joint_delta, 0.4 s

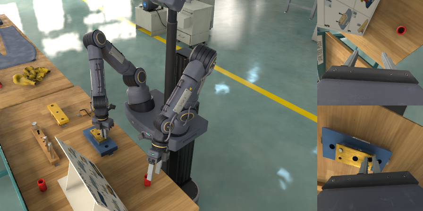R joints -13 38 9 120 -43 37 38, 364 -88 72, -1 0 -100, -35 94 0, 12. L joints -25 5 -45 126 -43 24 125, 398 364 181, 38 18 -91, -84 -33 -42, 70. Torso joints 578. Base. Camera 911 948 1087, -55 -60 -58, -75 66 2

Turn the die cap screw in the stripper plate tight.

R395498377500606461916488 L499499501499500502499500 B500500500
